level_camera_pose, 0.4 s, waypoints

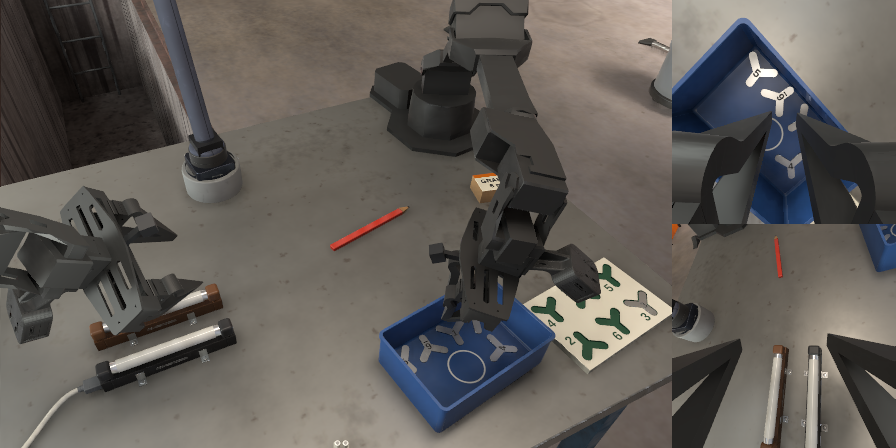R -176 430 394, 45 70 56, 53 29 -80, 66. L 141 511 391, -22 97 7, 23 -2 97, 19. Camera 598, 0 69 73, 100 0 0
R456608348545570556553529420066 L535628348478597507523498597019

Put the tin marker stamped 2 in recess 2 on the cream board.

R456608348545570555553529420066 L536638346478597507523498597019
